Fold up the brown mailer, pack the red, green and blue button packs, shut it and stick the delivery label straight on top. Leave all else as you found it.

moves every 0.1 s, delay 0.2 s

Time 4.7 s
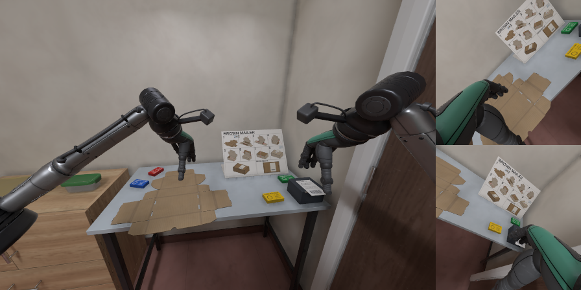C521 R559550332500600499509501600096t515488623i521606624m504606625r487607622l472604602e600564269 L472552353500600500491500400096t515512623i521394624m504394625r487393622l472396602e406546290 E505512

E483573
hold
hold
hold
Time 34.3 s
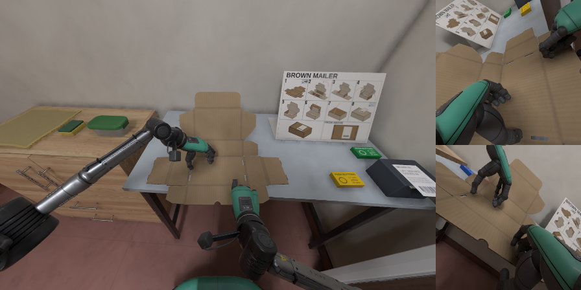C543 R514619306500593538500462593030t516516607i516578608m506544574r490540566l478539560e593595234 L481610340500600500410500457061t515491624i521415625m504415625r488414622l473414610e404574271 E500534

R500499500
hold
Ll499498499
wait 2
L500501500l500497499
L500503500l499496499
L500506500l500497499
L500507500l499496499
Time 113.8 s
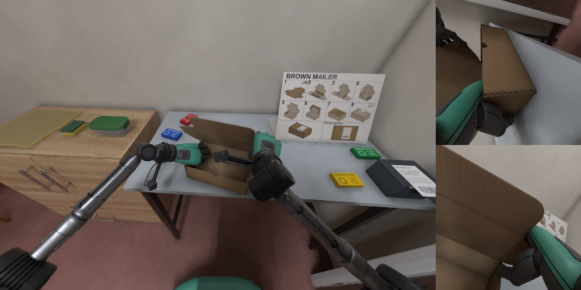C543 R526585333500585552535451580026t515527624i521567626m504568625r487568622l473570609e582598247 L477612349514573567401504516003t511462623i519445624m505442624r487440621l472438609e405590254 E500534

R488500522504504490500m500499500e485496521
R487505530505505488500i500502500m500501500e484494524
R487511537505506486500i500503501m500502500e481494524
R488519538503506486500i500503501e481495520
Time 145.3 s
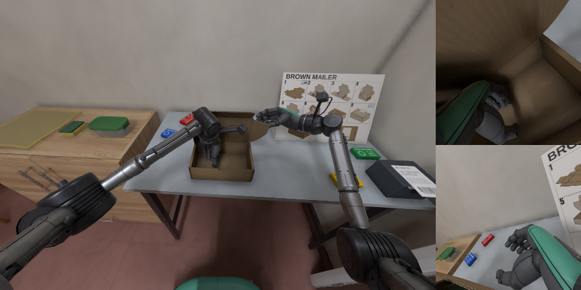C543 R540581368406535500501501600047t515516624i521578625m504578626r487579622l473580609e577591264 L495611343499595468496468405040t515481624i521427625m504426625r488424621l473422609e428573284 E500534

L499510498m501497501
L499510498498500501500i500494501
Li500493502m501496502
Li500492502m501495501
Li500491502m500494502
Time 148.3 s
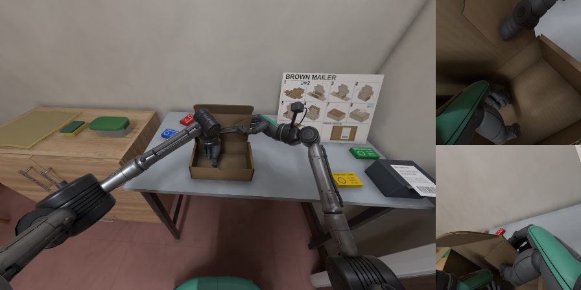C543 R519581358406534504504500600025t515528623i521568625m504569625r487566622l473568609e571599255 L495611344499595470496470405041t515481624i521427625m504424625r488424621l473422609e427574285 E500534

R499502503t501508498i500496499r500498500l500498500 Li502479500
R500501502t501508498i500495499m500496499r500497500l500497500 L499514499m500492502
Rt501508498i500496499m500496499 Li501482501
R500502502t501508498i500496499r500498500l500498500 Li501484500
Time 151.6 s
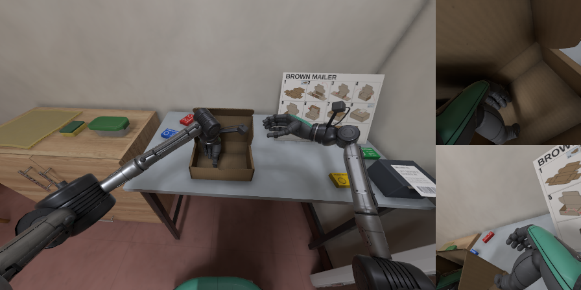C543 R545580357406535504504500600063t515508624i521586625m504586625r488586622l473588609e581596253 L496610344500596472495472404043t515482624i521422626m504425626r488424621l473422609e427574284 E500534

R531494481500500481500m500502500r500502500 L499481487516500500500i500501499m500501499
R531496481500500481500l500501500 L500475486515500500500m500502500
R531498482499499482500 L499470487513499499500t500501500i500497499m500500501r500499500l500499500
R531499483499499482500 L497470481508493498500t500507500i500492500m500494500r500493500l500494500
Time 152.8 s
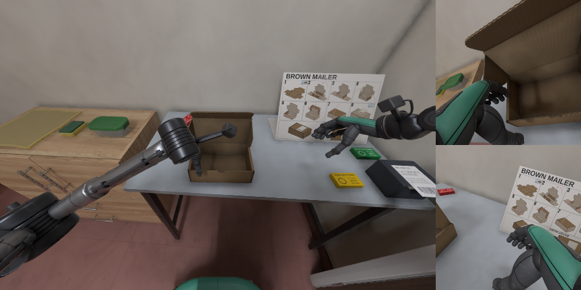C543 R585581335460592502503499600075t515502624i521592625m504591625r488592622l473592608e609581238 L478589326508600506535502406075t515498624i521408625m504409625r488408622l473409608e411576274 E500534

R530501483499500481500 L471498532501481496500e496495501
R530501483499499481500 L474498537501481495500e501496505
R529502483499499481500 L475499538501481495500
R529502483499500481500 L476499539502482496500
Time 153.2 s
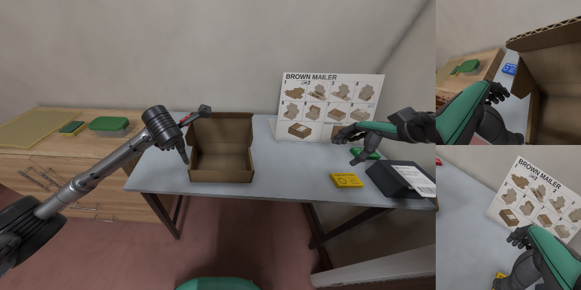C543 R599581328486599501503499600075t515502624i521592625m504591625r488592622l473592608e614576231 L465588336513599510560500420075t515498624i521408625m504408625r488408622l473410609e406575272 E500534

R529501483499500482500 L477499540502482496500
R520501488499500488500 L480501540502483496500
R508501495 L485503541502486497500
L492506543501491498500
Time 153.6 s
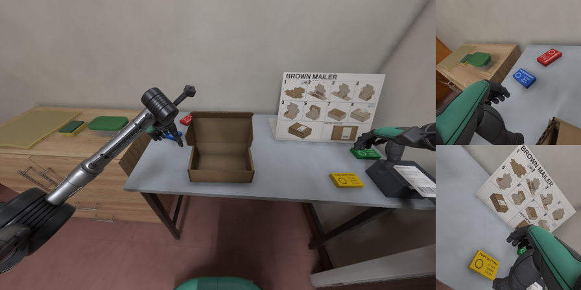C543 R612582320512599500502499600075t515502624i521592625m504591625r488592622l473592608e615575224 L455587353516597515579496438075t515498624i521408625m504408625r488408622l473410609e409574276 E500534

R500500501 L498508545e519487518
L501509545
R500500500500500500500 L502509545501500501500
L503510545
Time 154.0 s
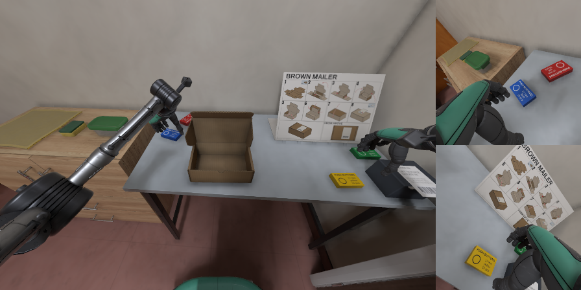C543 R613582320514599500502500600075t515502624i521592625m504591625r488592622l473592608e615574223 L452590371517597517585494448075t515498624i521408625m504408625r488408622l473410609e417570282 E500534

L504509544
L503506531
hold
hold
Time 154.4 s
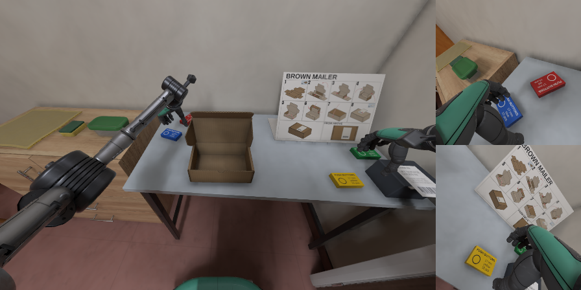C543 R613582320514599500502500600075t515502624i521592625m504591625r488592622l473592608e615574223 L453594390517597517585494448075t515498624i521408625m504408625r488408622l473410609e429563290 E500534

hold
L500500500
hold
hold
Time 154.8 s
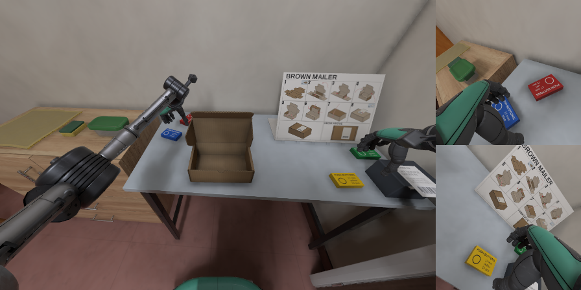C543 R613582320514599500502500600075t515502624i521592625m504591625r488592622l473592608e616574223 L453594391517597518585495448075t515498624i521408625m504408625r488408622l473410609e432561292 E500534

R501499498
hold
hold
hold
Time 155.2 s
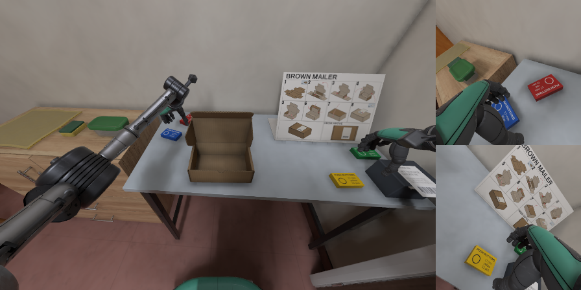C543 R614582320514599500502500600075t515502624i521592625m504591625r488592622l473592608e615574223 L453594391517597518585495448075t515498624i521408625m504408625r488408622l473410609e432561292 E500534

hold
B503500500
B510500500
B518500500
B525499500
B531499500
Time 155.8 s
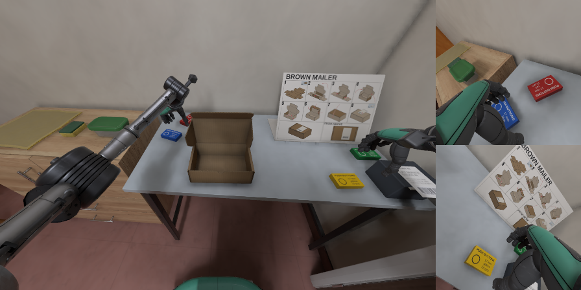C543 R614582320514599500502499600075t515502624i521592625m504591625r488592622l473592608e615575224 L453594392517597519585495448075t515498624i521408625m504408625r488408622l473410609e432561293 E500534

B535499500
B536500501
B536500501
B533500500
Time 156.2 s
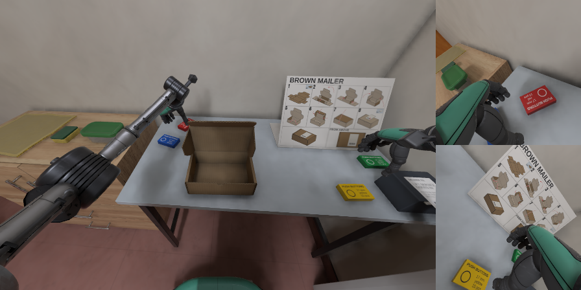C543 R614582320514599500502500600075t515502624i521592625m504591625r488592622l473592608e615575223 L453594391517597518585495448075t515498624i521408625m504408625r488408622l473410609e432561292 E500534

B529499500
B523499500
B516500500
hold
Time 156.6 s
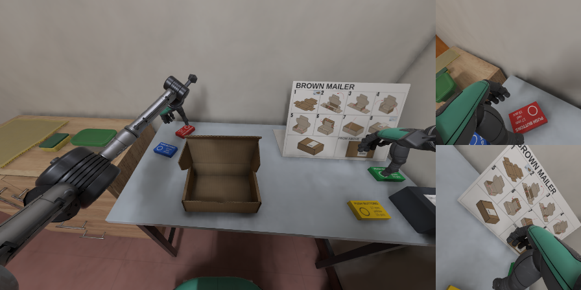C543 R614582319514599500502500600075t515502624i521592625m504591625r488592622l473592608e616574222 L453595391517597518585495448075t515498624i521408625m504408625r488408622l473410609e432561291 E500534

L499498498501500500500
hold
hold
hold
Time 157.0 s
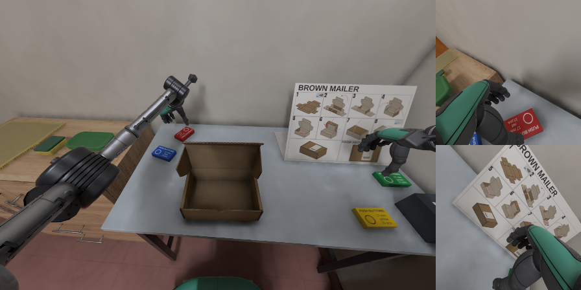C543 R614582319514599500502500600075t515502624i521592625m504591625r488592622l473592608e616574222 L453595391517597518585495448075t515498624i521408625m504408625r488408622l473410609e432561291 E500534

hold
hold
hold
hold
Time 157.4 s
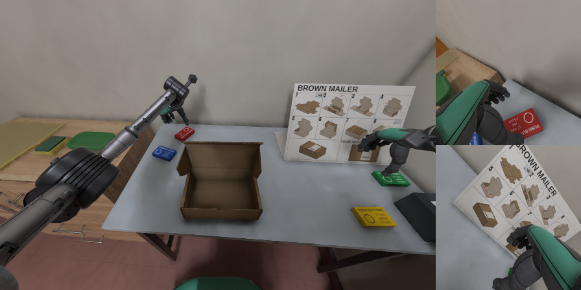C543 R614582319514599500502500600075t515502624i521592625m504591625r488592622l473592608e615575222 L453595391517597519585495448075t515498624i521408625m504408625r488408622l473410609e432561291 E500534

hold
hold
L509512502502499502500
L517523504504498503500
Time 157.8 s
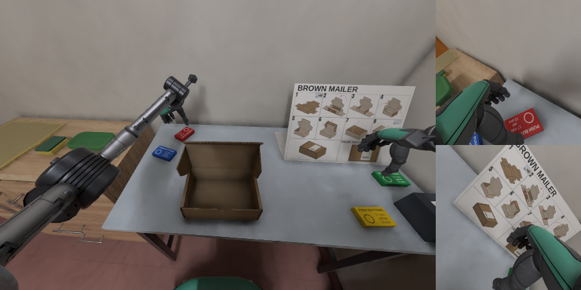C543 R614582320514599500502500600075t515502624i521592625m504591625r488592622l473592608e615575223 L453594391517597519585495448075t515498624i521408625m504408625r488408622l473410609e432561291 E500534

L515528503
L506525501t500497500i500503500m500502500r500502500l499499500
L500523500t500495500i500502500m500501500
L499520500t500497500i500502500m500502500l499501500
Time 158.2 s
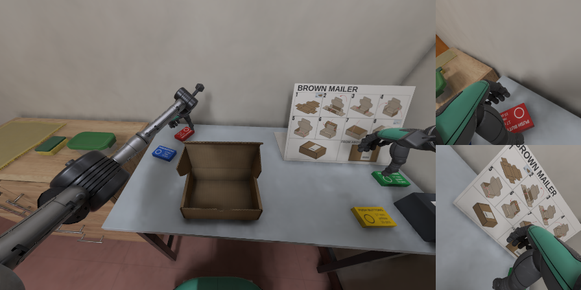C543 R614582320514599500502500600075t515502624i521592625m504591625r488592622l473592608e615575223 L457604393514597522586500449075t515498624i521408625m504408625r488408622l473410609e436563291 E500534

L500514499t500498500i500501500r500504500
L501507499t500494500i500504500m500502500r500503500
L500502500t500499500i500501500m501500500
Lt500495500i500503500m500502500
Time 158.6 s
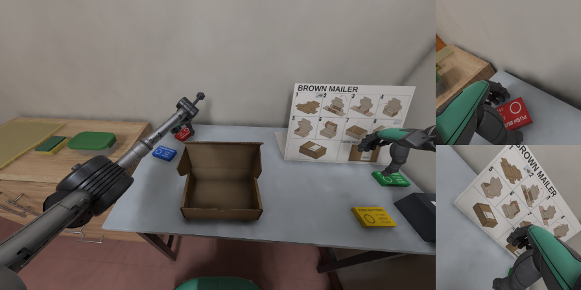C543 R614582320514599500502500600075t515502624i521592625m504591625r488592622l473592608e615575223 L458611393514597522586499449069t515494624i521411625m504410625r488411622l473411609e438566290 E500534

Lt500501500i500501500m500502500
Lt500497500i500503500m500503500r500503500l500504500
Lt500495500i500507500m500507500r500508500l500510500
Li500511500m500512500r500511500l500506500
Lt500496500i500505500r500505500l500506500
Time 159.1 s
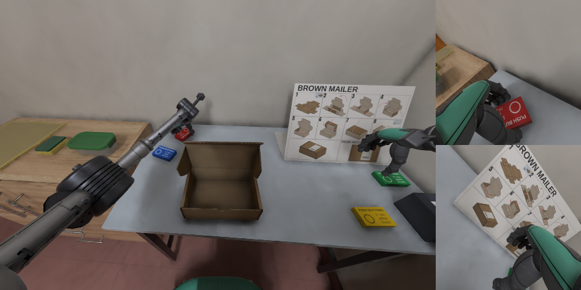C543 R614582320514599500502500600075t515502624i521592625m504591625r488592622l473592608e615575223 L458611393514597522586500449062t515491624i521414625m504413625r488413622l473412609e438566290 E500534

Lt500501500i500505500m500505500l500503500
Lt500497500i500501500m500499500r500501500l500505500
Lt500491499i500503499m500499499
Lt500486499i500504499m500501499
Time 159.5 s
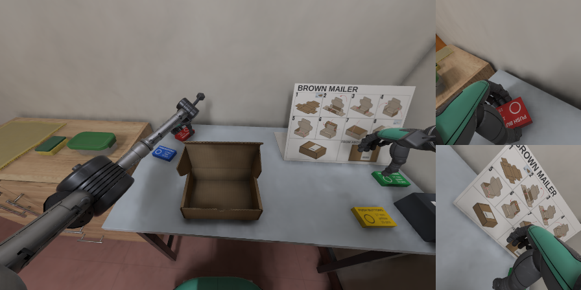C543 R614582320514599500502500600075t515502624i521592625m504591625r488592622l473592608e615575223 L458611393514597522586500449052t515489624i521422625m504422626r488421622l473421609e438566290 E500534

Lm500503499r500502500
Li500507500m500504500
hold
hold
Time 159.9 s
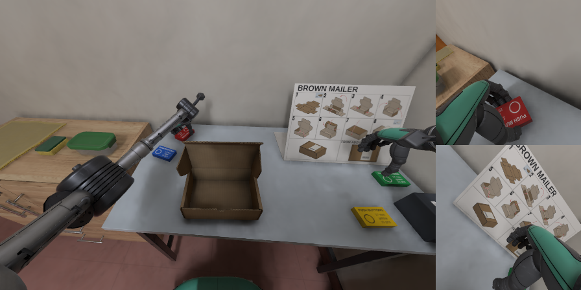C543 R614582320514599500502500600075t515502624i521592625m504591625r488592622l473592608e615575223 L458611393514597522586500449050t516486624i521422625m504421625r488421622l472423609e438566290 E500534

hold
L499489498m500503499
L496477496
L491465492
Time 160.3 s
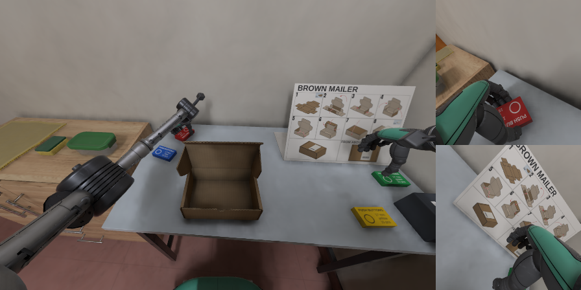C543 R614582320514599500502500600075t515502624i521592625m504591625r488592622l473592608e615575223 L458611393514597522586500449049t516487625i521422626m504422626r488422622l472423609e438566290 E500534

L487462489
L491473492e484495499
hold
L500499500t498488498
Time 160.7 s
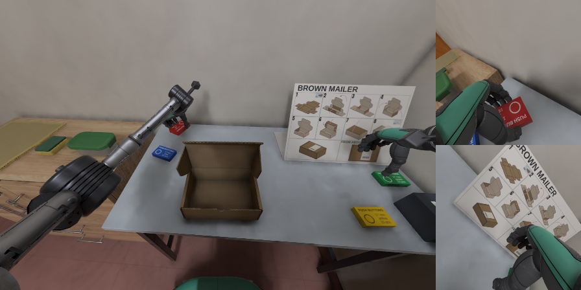C543 R614582320514599500502500600075t515502624i521592625m504591625r488592622l473592608e615575223 L454597389514596523586500449049t516487625i521422626m504422625r488422622l472423609e432565290 E500534

hold
B499500500
B491500500
B475501500
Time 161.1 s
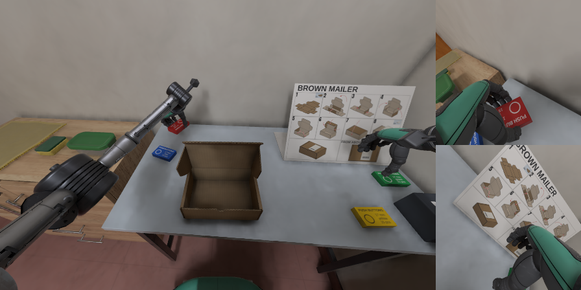C543 R614582320514599500502500600075t515502624i521592625m504591625r488592622l473592608e615575222 L453596389514597522586500449049t515487624i521423626m504422625r488422622l472423609e430564290 E500534

B459501500
B450501500
B449501500
B457501500
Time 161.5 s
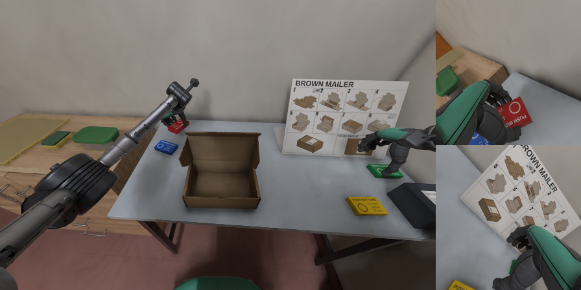C544 R614582319514599499502500600075t515502624i521592625m504592625r488592622l473592608e615574224 L454597389514597522586499449049t515487624i521423626m504422625r488422622l472423609e430564291 E500535

B471501500
hold
hold
hold
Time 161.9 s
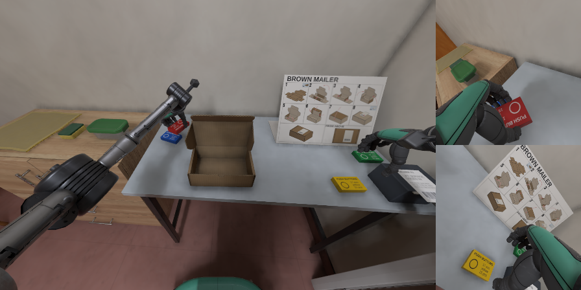C543 R614582320514599501502499600075t515502624i521592625m504592625r488592622l473592608e615575225 L454596390514596523586500449049t515487624i521423626m504422625r488422622l472423609e430565292 E500534

hold
hold
hold
hold
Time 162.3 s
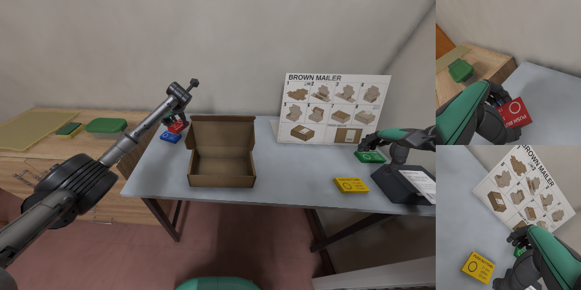C543 R614582319514599500502500600075t515502624i521592625m504592625r488592622l473592608e615574222 L453597389514597522586499449049t515487624i521423626m504422625r488422622l472423609e430564289 E500534

hold
hold
hold
R502500501 L500498496
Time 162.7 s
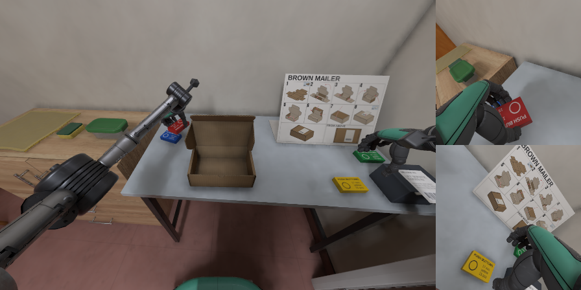C543 R614582320514599500502500600075t515502624i521592625m504592625r488592622l473592608e615575222 L454596389514597522586500449049t515487624i521423626m504422625r488422622l472423609e430564290 E500534

R515504512500500501500 L500493479
R529509524500500502500 L499488460
R537511529500500503500 L498486450
R538510530501500503500 L499486447
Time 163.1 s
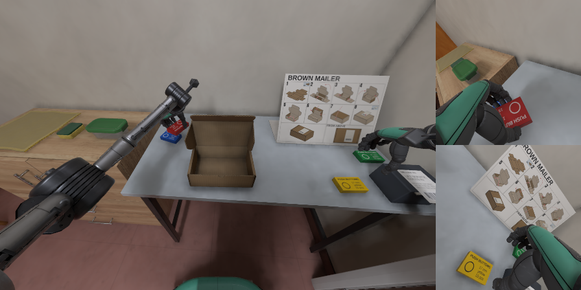C543 R618583323513599500502500600075t515502624i521592625m504592625r488592622l473592608e616574224 L454594383514596523586500449049t515487624i521423626m504422625r488422622l472423609e428566288 E500534

R538510530501500503500 L499486447e474511481
R538511530501500503500 L501487448499501500500e476508482
R538511530501500503500 L505491449499505500500e478508482
R538511530501500503500 L510495449499510500500
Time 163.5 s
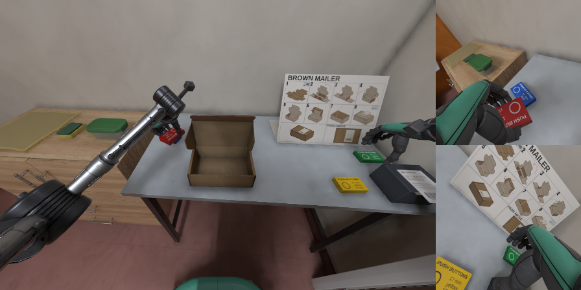C543 R633588336508600499502501600075t515502624i521592625m504592625r488592622l473592608e619568232 L453589362513596523586500449049t515487624i521423626m504422625r488422622l472423609e416573280 E500534

R537513529501500502500 L513499449499515500500
R534516527501500502500 L516501450499518500500
R525524521501500502500 L518502451499519500500
R517528514501500502500 L520502453499519500500e485503482
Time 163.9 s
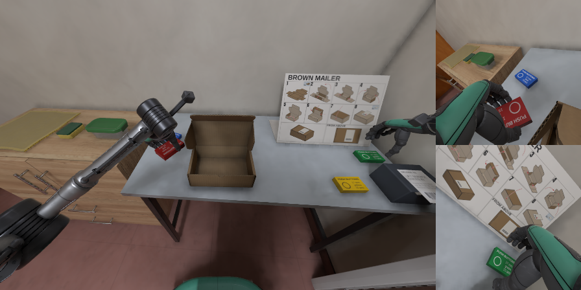C543 R648594348503600499502501600075t515502624i521592625m504592625r488592622l473592608e618563247 L458587341517596521577501436049t515487624i521423626m504422625r488422622l472423609e407577271 E500534

R509521507 L525502460499519500500e491502489
R503508503500500500500 L532502470499519500500e500503497
L540502483499519500500t500488499r500502499l501502500e512504507
L547501494499519499500
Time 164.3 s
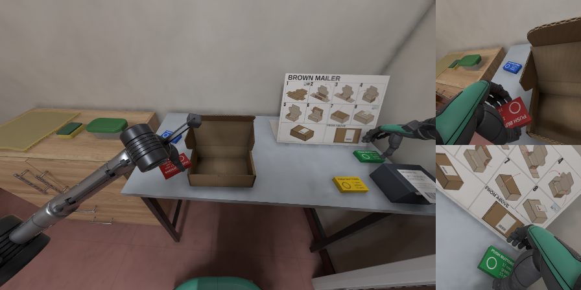C543 R655602353500600500502500600075t515502624i521592625m504592625r488592622l473592608e613562258 L468588323521597515557501418049t515487624i521423626m504422625r488422622l472423609e401579264 E500534

L551501501499519499500
L552501503500519500500
L553500504501518500500
L553500504501518500500e530498519
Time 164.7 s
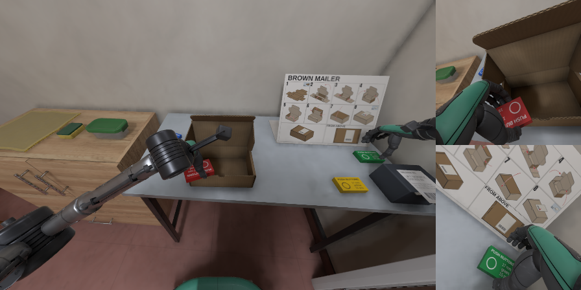C543 R655603353500600500502500600075t515502624i521592625m504592625r488592622l473592608e613562259 L488589320525597508532499405049t516487624i521423626m504422625r487422621l473423609e409581269 E500534

L553500504500519499500e530496518
L549500504500518499500e528496515
L531500503500511499500
L511499502
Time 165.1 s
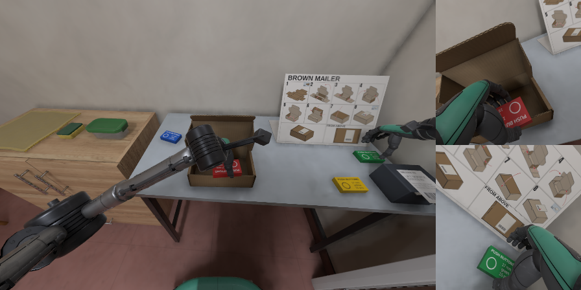C543 R655603353500600500502500600075t515502624i521592625m504592625r488592622l473592608e613562259 L510589322526597501505499400049t516487624i521423626m504422625r487422621l473423609e422580277 E500534

L501500500
hold
hold
hold
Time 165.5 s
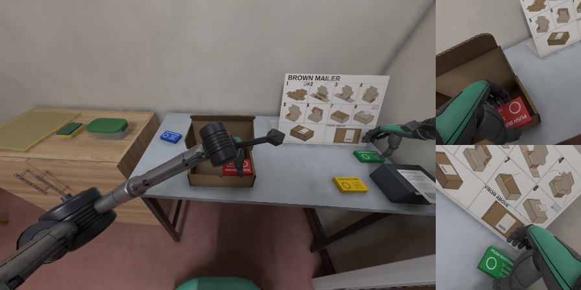C543 R655602353500600500502500600075t515502624i521592625m504592625r488592622l473592608e613562259 L515589322526597499499500400049t516487624i521423626m504422625r487422621l473423609e427580279 E500534

L500506519
R500501499 L500514535501500501500
R501508499500502500500 L499524534
R503516498500503500500t500503500i500498500m500498500r500498500l500499500 L500531523
R502520498t500506501i500497501m500499500r500497500 L500535513
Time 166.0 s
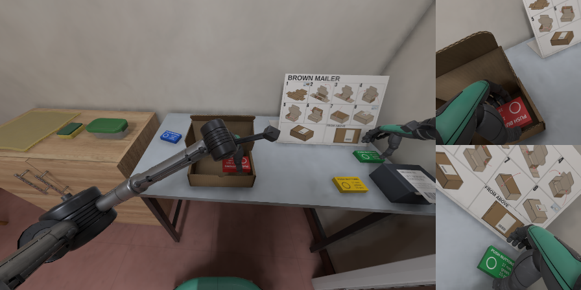C543 R655603353500600500502500600075t515502624i521592625m504592625r488592622l473592608e613562259 L515592330526597500499500400049t516487624i521423626m504422625r487422621l473423609e428579280 E500534

R501519499500501500500t500504500i500497500m500498500r500498500l500498501 L500533506e496507492
R500514499i500499500m500499500r500496500l499500500 L499525502
R500508500t500505500i500498500 L499516501
Rt499500500i500501500 L500507500
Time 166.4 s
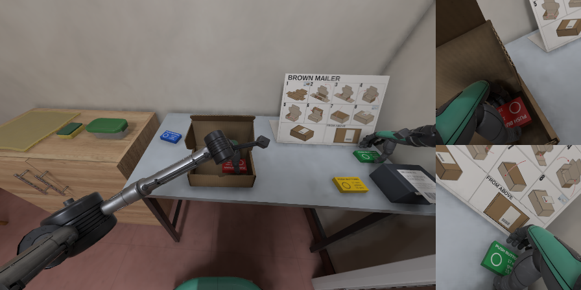C543 R655610353500600500505500600069t516506625i521589626m504590625r488590622l473588609e612564258 L515606336525597500499500400049t516487624i521423626m504422625r487422621l473423609e427582277 E500534

Rt500505500i500497500m500498500
Rt500499500i500498500m500497500
Rt500502500r500498500l500497500 Lt499490499i500504499m500502500r500501500l500501500
Rt500505500i500494500m500493500r500492500l500491500 Lt500497500i500501500m500501500r500501500l500501500
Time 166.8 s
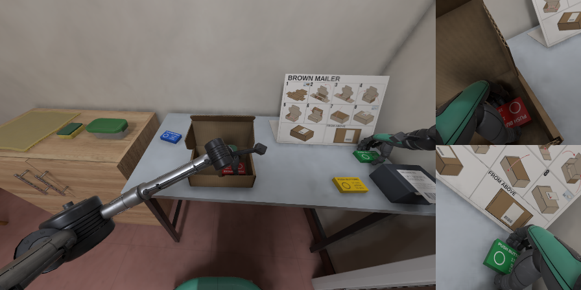C543 R655613353500600500505500600066t515508624i521588626m504589625r488587622l472589609e612565258 L515610337525597500499500400049t516487624i521423626m504422625r487422621l473423609e427583276 E500534

Rt500505500i500489500m500488500r500489500l500489500 Lt500501500i500499500m500499500r500499500l500499500
Rr500495500l500496500 Lt500501500i500499500m500499500r500499500l500498500
Rt500504500i500495500m500495500l500497500 Lt500502500i500498500m500498500r500497500l500497500
Rt500503500i500500499m500501500r500499500l500497500 Lt500502500i500497500m500497500r500497500l500497500
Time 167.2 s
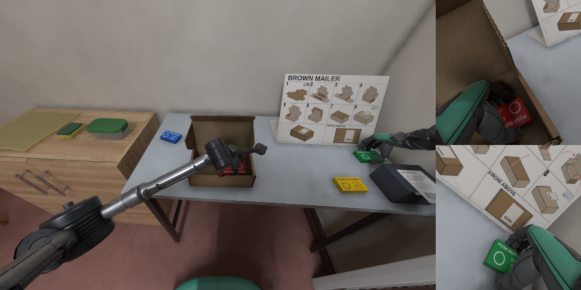C543 R655613353500600500505500600054t515513624i521581626m504582625r488580622l473581609e612564258 L515610336525597500499501400051t516488624i521422626m504422625r487422621l473423609e427583276 E500534

Rt500509499i500499499 Lt500505500i500493500m500494500r500493500l500493500
Rt500513499i500496499m500499499 Li500493500m500493500r500493500l501492501
Ri500495500m500497499r500498500 Lt499503500
Rt500512499i500492500m500495499l500498500 Ll500498500
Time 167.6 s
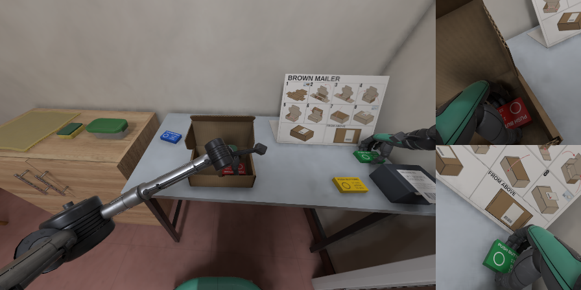C543 R655612353500600500505500600052t516513624i521579625m504579626r488579622l472577609e612564259 L515610336525597500499501400057t516491624i521418626m504418625r487418621l473419609e427583276 E500534

Rr500497499 Ll499498499
L500500500
hold
Rr500498500
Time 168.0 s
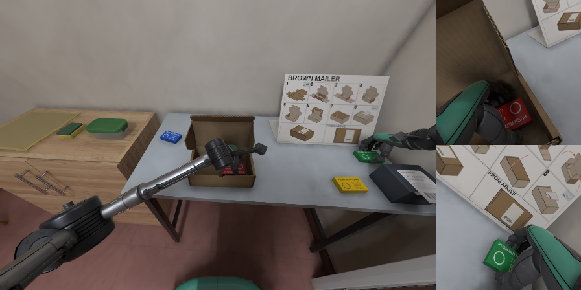C543 R655612353500600500505500600049t516514624i521578626m504579625r488578622l472575609e612564258 L515610336525597500499501400065t515494624i521413626m504413625r487413621l473414610e427583276 E500534

hold
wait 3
R499499499
hold
hold
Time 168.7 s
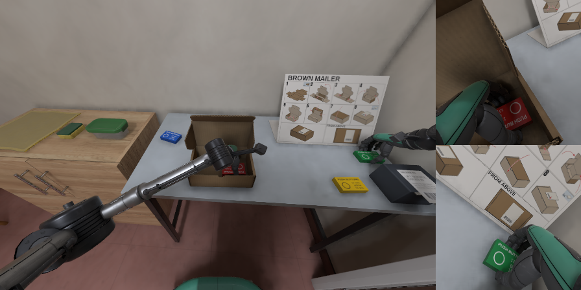C543 R655612353500600500505500600049t516514625i521578626m504578625r488578622l472574609e612564259 L515610337525597500499501400065t515494624i521413626m504413625r487413621l473414610e427583276 E500534

hold
R500489500 L499488499
R499477499 L499476497
R494466498501500500500 L500465493
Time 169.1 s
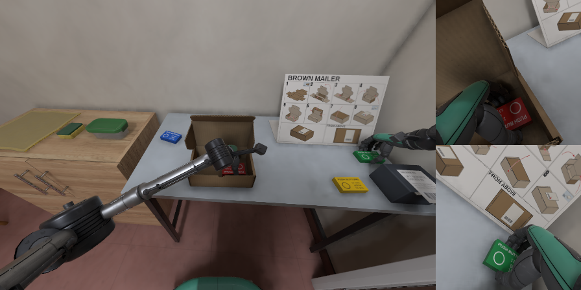C543 R655612353500600500505500600049t516514625i521578626m504578625r488578622l472574609e612565258 L515610337525597500499501400065t515494624i521413626m504413625r487413621l473414610e427583276 E500534

R486464495 L500462487t500502500i500497500m500497500r500496500l499494498
R473472492 L497468476t500504500i500495500m500495500r500495500l499493498e497493505
R461483488 L493478465e491498500
R452491485 L483486467l500495498
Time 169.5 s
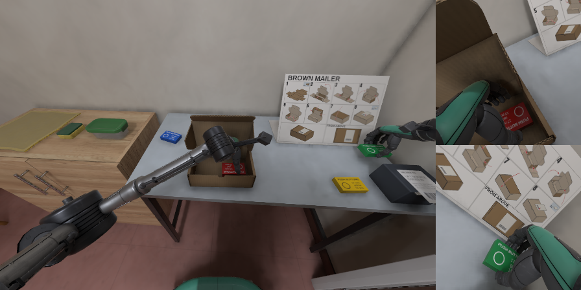C543 R652601352500600500505500600049t516514625i521578626m504578625r488578622l472574609e614563254 L515598334526597501499501400066t515494624i521413626m504413625r487412621l473413610e428581279 E500534

R448494485500499501500 L473490475l500498499
R447495485 L462493484
R447497484 L455496490
R447497484 L450497494
